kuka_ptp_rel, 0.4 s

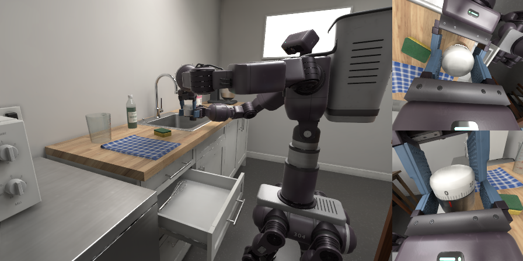R joints 52 16 -39 66 -43 49 -91, 655 102 427, -1 99 11, 100 1 1, 86. L joints 79 47 -65 88 92 -79 -25, 654 95 467, 4 -25 -97, -99 -15 0, 61. Torso joints 267. Camera 110 1136 643, 41 -87 -26, -90 -43 1

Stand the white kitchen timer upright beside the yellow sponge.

R: PTP_REL {A1 -1.42, A2 2.60, A3 0.71, A4 2.12, A5 0.47, A6 1.20, A7 0.48}
L: PTP_REL {A1 0.02, A2 -0.01, A3 0.02, A4 -0.06, A5 0.01, A6 -0.03, A7 -0.04}
L: GRIP(54.5)
